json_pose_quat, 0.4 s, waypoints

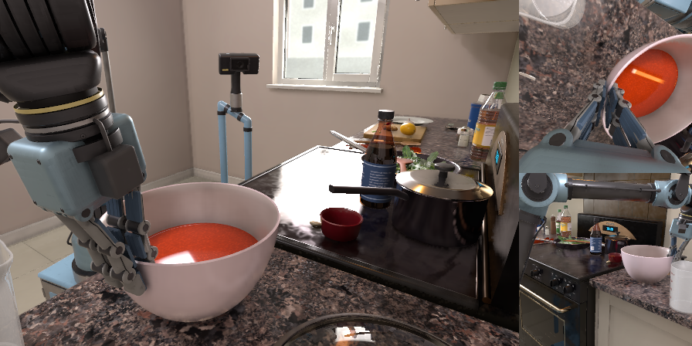R 651 557 117, -20 2 -98, -98 4 20, 7. Camera 857 798 320, -87 -38 -32, -40 92 0
{"arm": {"position": [0.651, 0.557, 0.117], "rotation": [0.066, 0.689, -0.718, -0.076], "gripper": 0.007}}

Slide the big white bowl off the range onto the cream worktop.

{"arm": {"position": [0.652, 0.557, 0.114], "rotation": [0.069, 0.689, -0.718, -0.071], "gripper": 0.027}}
